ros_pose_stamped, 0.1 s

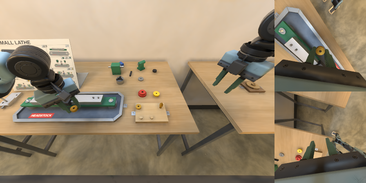R 466 -337 191, 1 1 -100, -89 -46 -1, 37. L 420 272 111, 1 -1 -100, -65 76 -1, 29. Base. Head 0 46. Camera 198 0 443, 69 0 -72, 0 -100 0
right_pose: {position: {x: 0.4665, y: -0.3369, z: 0.1906}, orientation: {x: -0.854, y: 0.520, z: 0.000, w: 0.007}}
right_gripper: {position: 0.0367}
left_pose: {position: {x: 0.4205, y: 0.2724, z: 0.1113}, orientation: {x: -0.346, y: 0.938, z: -0.006, w: 0.003}}
left_gripper: {position: 0.0287}
base: {forward: 0.0000, left: 0.0000, turn_left: 0.000}
head: {pan: 0.001, tilt: 0.808}

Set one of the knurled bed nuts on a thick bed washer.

right_pose: {position: {x: 0.4663, y: -0.3370, z: 0.1905}, orientation: {x: -0.854, y: 0.520, z: 0.000, w: 0.007}}
left_pose: {position: {x: 0.4264, y: 0.3184, z: 0.1133}, orientation: {x: -0.481, y: 0.877, z: -0.006, w: 0.004}}
left_gripper: {position: 0.0000}
base: {forward: 0.0000, left: 0.0001, turn_left: 0.000}
